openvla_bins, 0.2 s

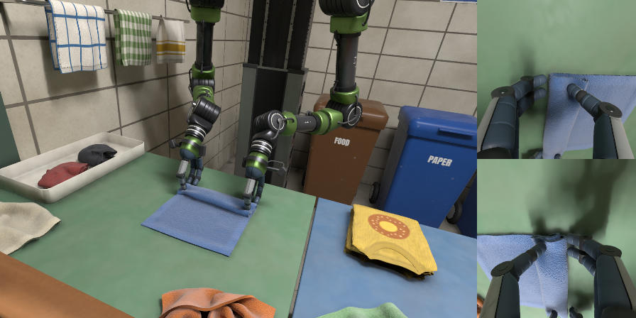R -160 77 856, -14 95 28, 35 -22 91, 31, tips 0 -25 145, 12 23 147, -12 23 147. L 36 127 793, -14 95 29, -34 23 -91, 31, tips 0 25 145, 12 -23 146, -12 -23 146. Base. Camera 1273, 8 -90 -43

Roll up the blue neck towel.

128 128 127 130 128 129 53 128 131 128 128 125 128 128 125 128 128 128 127 128 128 128 53 128 125 128 128 131 128 128 131 128 128 128 128
